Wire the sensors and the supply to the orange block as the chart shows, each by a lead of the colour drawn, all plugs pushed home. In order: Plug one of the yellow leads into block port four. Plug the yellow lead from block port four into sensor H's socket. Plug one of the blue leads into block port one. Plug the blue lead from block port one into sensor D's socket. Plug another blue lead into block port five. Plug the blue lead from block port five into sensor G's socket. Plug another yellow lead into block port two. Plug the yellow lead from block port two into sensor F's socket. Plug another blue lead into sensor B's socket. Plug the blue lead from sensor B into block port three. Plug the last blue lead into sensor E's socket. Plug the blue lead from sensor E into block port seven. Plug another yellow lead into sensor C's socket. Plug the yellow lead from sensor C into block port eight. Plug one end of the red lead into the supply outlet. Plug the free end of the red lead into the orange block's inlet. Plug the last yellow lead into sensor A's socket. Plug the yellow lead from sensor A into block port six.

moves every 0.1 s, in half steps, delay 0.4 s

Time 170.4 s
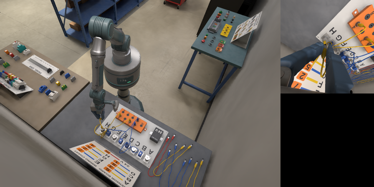C557 R451771368500597477600498491011e462626431

R521504484492508500500
R520506488494510502500
R517506489494508502500
R517504488496510501500
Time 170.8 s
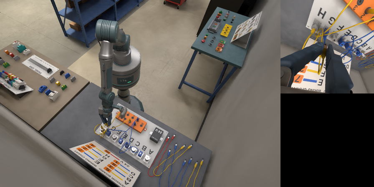C557 R461772359497593464596493474011e468628428

R517504488496510501500
R519508487496510501500
R523534481496520506500
R528564474495532509500
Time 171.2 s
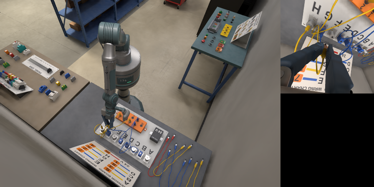C557 R464773356495592460595492469011e471630426

R526574480498528510500
R519560488498514505500
R506532499499504503500
hold
